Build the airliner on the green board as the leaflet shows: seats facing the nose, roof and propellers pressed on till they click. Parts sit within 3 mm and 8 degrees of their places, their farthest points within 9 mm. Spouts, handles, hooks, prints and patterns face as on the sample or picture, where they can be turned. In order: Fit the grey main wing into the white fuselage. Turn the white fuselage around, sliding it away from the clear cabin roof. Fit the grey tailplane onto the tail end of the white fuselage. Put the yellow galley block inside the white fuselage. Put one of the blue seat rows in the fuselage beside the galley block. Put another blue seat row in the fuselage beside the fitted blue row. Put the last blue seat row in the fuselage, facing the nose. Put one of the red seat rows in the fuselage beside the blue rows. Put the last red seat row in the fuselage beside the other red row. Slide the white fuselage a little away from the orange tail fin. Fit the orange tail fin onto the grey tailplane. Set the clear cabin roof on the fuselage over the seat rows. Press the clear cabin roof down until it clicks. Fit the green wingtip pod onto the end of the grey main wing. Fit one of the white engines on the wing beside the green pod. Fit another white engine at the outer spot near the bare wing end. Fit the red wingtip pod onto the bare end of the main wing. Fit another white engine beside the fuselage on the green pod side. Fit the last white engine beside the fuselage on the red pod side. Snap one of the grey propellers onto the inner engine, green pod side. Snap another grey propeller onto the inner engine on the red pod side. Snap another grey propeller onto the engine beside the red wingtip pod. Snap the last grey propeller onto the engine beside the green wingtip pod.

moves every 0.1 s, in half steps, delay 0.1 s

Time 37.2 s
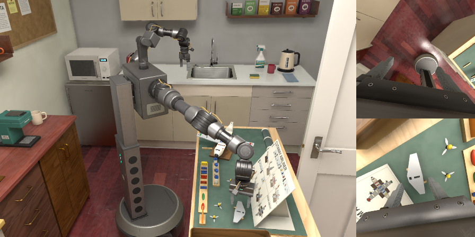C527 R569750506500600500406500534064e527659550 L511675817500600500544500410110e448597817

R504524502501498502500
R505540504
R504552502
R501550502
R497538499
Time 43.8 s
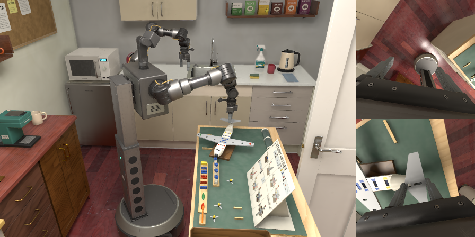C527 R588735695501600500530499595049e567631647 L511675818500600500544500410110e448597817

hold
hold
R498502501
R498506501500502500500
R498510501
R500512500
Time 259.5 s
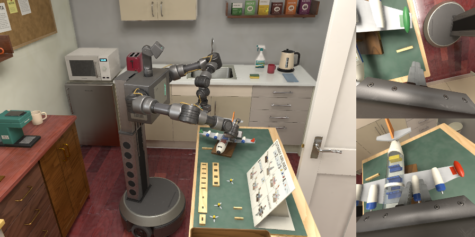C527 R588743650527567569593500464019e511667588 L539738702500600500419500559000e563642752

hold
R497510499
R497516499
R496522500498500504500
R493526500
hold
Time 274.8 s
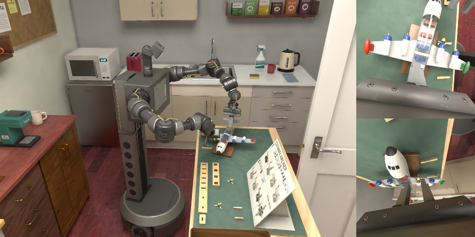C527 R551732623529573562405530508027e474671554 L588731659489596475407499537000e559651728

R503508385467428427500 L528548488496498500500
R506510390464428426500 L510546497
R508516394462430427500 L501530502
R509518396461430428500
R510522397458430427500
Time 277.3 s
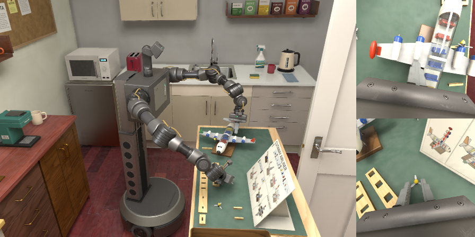C527 R568761567550567555574500433027e480682558 L591739658489596473407500536000e560658725

R508510509
hold
hold
R499500498500500500473
hold
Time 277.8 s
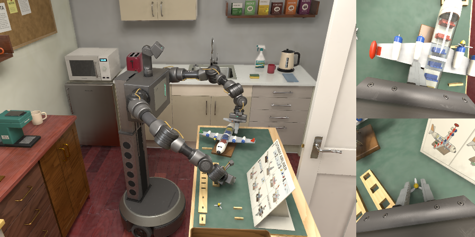C527 R570763568550567555574500433023e481683559 L591739658489596473407500536000e560658725

hold
hold
hold
hold
R499478503
R501456506504504502500
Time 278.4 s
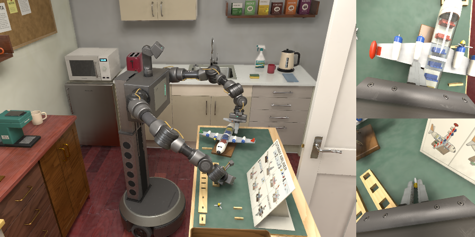C527 R570763568550567555574500433011e480683558 L591739658489596473407500536000e560658725

R504428523516520521500
R506416547530538540500
R510418566542554557500
R512430576547560565500
R512442581549566569500
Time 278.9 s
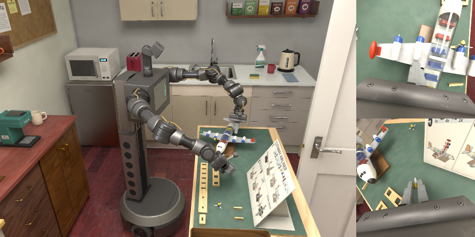C527 R572744580546569557540541418011e479672557 L591739658489596473407500536000e560658725

R513450583548568571500 L502500499
R513456583547570572500
R515460582544570572500
R513464583542570573500e535494521
R513468583540570574500
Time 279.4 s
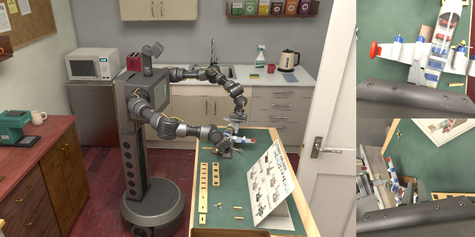C527 R575734598538571559466570437011e486670561 L591739658489596473407500536000e559658725

R514472584538572573500
R514478584536572574500
R514484584534572575500
R517492585531572574500
R517506585528568569500
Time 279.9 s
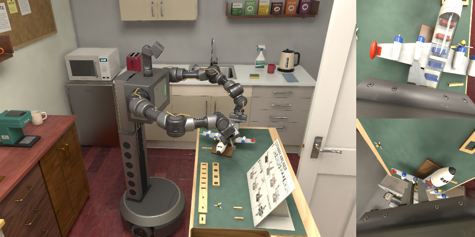C527 R578728619529574561407538498011e497672570 L591739658489596473407500536000e559658725

R516520579524562562500
R511536558517542541500
R508540534508520521500
R504528514
R502512503501502502500
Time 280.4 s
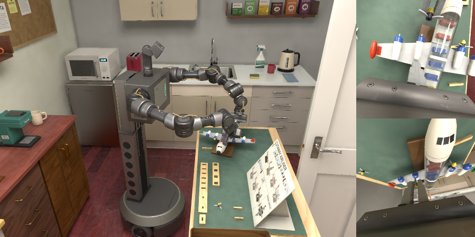C527 R582735634524575562407499536011e504679578 L592739658489596473407500536000e559658725

hold
hold
R498498501
hold
hold
R500512500 L500512500
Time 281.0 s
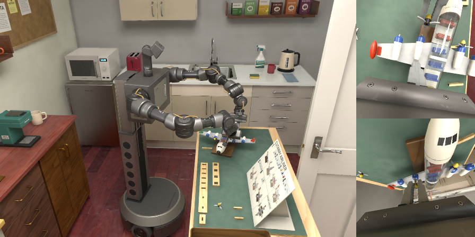C527 R582735634524574562407499537011e504679578 L591739658489596473407500536000e559658725

R500524500 L500524500
R501536502 L498530497
R501538502 L497528495499502498500
R502536503 L498518497
R503530505 L497508499500500500500
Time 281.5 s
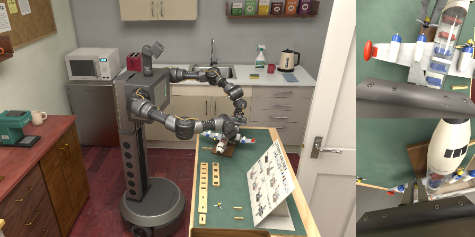C527 R582744634524574562407499537011e504684580 L591745657490596473407500537000e560662725

R501518506 L500500500
hold
R500500500
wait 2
R501500502
R501500506
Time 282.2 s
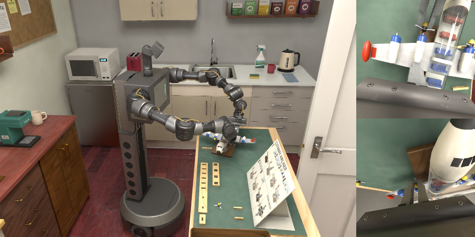C527 R582746635524575562407499537011e505685580 L591745657489596473407500537000e560662724

R503498510499500498500
R504498511
R504500511
R504500511
R502500508
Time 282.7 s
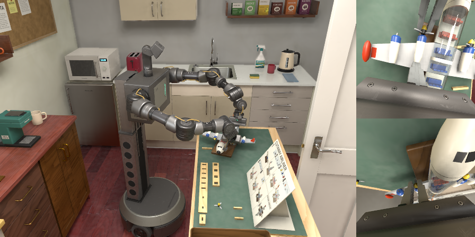C527 R583745637524575562407500537011e506685582 L591745657489596473407500537000e560662724

hold
R500500504502500499500
hold
hold
R502498508 L497500495
R504498514 L494500490498502501500
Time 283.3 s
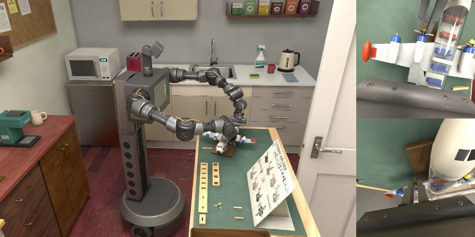C527 R583745637525574562407500537011e506685582 L591745657490596473407500536000e559662724

R504498519503498498500 L492498486496502500500
R507498524 L489498481494502501500
R507498528505498497500 L487498477
R509498532 L485500474493504504500
hold
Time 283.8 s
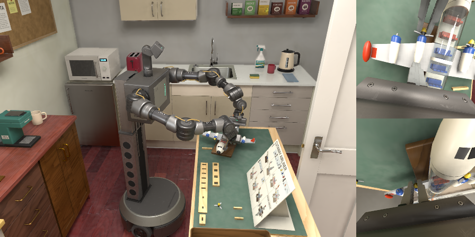C527 R583745638525575562407500537011e506685582 L591745657490596473407500536000e559662724

R509498532507496496500 L484498472
hold
hold
hold
R504498523505498497500 L489500481492502502500
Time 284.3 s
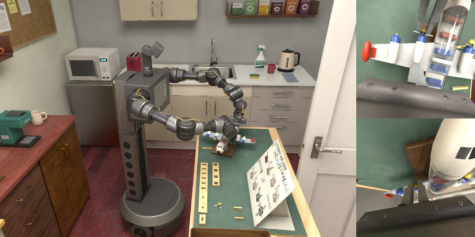C527 R584745638524574562407500537011e506685582 L591745657489596473407500537000e559662723

R502498515503500498500e502498499 L493500488494502501500
R501500506502500499500 L498500497496502500500
R497500499 L502500503498500501500
R499500498500500500500 L504500507
L504500507
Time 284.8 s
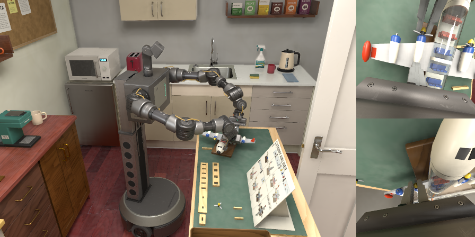C527 R583745638525574562407500537011e505685581 L592745658489596473407500537000e560662724

L500500504500500500500
hold
L500500500
hold
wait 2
R499500498500500500516 L500484500
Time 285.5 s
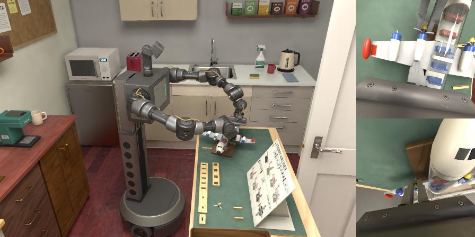C527 R583745638525574562407500537011e505685581 L592745658489596473407500537000e560662725

R498498497 L500466500
R495484487 L500440500e497456506
R490466478 L497420499e492442507
R488444472 L498400501
R489426476 L498392501
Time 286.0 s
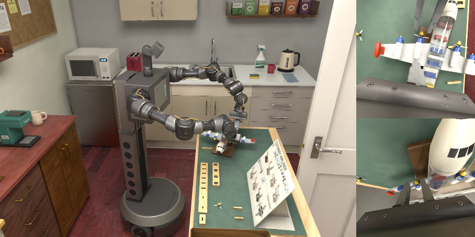C527 R582738633525574562407500537027e503682578 L592727658490596473407500537000e558651726

R499406498 L500392500
R507402519 L500406500
R511416531 L501428502
R508444526 L501452502
R505470516 L500476500
